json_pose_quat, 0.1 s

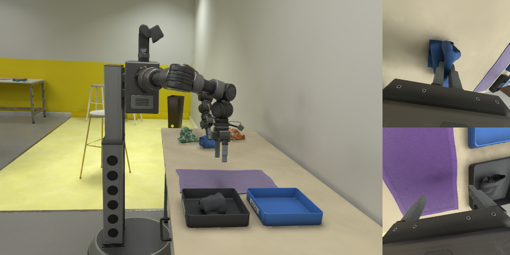R 392 -550 964, 0 -14 -99, 3 -99 14, 102. L 472 78 886, 8 -47 -88, 15 -87 48, 12. Base. Camera 56 -1819 1385, 15 96 -22, 99 -14 5
{"right": {"position": [0.392, -0.550, 0.964], "rotation": [0.072, 0.997, 0.017, -0.001], "gripper": 0.102}, "left": {"position": [0.472, 0.078, 0.886], "rotation": [0.245, 0.966, 0.084, 0.021], "gripper": 0.012}, "base": [0.000, 0.000, 0.000]}

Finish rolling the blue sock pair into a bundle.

{"right": {"position": [0.409, -0.500, 0.966], "rotation": [0.055, 0.998, 0.023, 0.001], "gripper": 0.104}, "left": {"position": [0.470, 0.093, 0.876], "rotation": [0.309, 0.947, 0.082, 0.027], "gripper": 0.006}}
